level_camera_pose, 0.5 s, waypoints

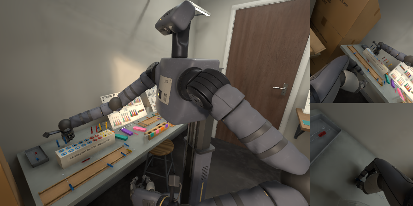R -581 588 825, 8 99 7, -66 0 75, 0, tips 15 37 124, 16 57 126, 6 44 72, -9 41 64, -21 40 57. L -51 453 424, -18 24 95, 98 -5 20, 6, tips 15 -32 125, 15 -62 125, 7 -44 74, -10 -40 66, -21 -39 59. Base. Camera 603, 0 32 95, 100 -1 0
R355647456508599507434500575000t500500500i500500500m500500500r500500500l500500500 L487613356482524595598495520006t500500500i500500500m500500500r500500500l500500500 B500500500

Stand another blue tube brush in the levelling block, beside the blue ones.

R361610453473590467419498559000t500503499i501497498m500500499 L487613356482524595598495520007m500500499
